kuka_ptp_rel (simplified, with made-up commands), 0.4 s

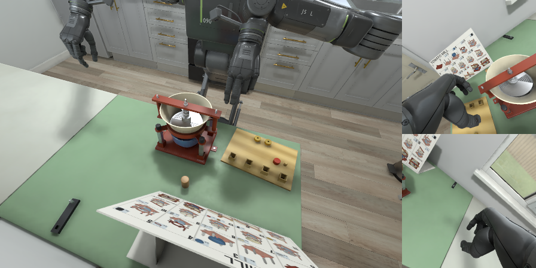R joints 97 89 -86 125 71 -67 41, 413 -373 231, 0 0 -100, 100 -1 0, 16, tips 15 25 124, 15 69 125, 7 44 74, -10 40 66, -21 39 60. L joints 92 48 -79 130 59 -94 84, 425 147 239, 0 -2 -100, -100 -8 0, 55, tips 15 -7 125, 23 -78 125, 6 -77 125, -10 -40 66, -22 -40 59. Torso joints 272. Base. Camera 866 191 562, -62 -19 -76, -32 95 3

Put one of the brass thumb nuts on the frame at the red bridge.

R: GRIP(16.1)
L: PTP_REL {A1 -8.76, A2 14.70, A3 -2.74, A4 5.96, A5 -9.15, A6 7.54, A7 -1.44}
L: GRIP(38.8)
L: SET_thumb({thumb_x 0.1, thumb_y -7.1, thumb_z 0.0})
L: SET_index({index_x 0.0, index_y 2.8, index_z -0.5})
L: SET_middle({middle_x 0.0, middle_y 2.2, middle_z -0.5})
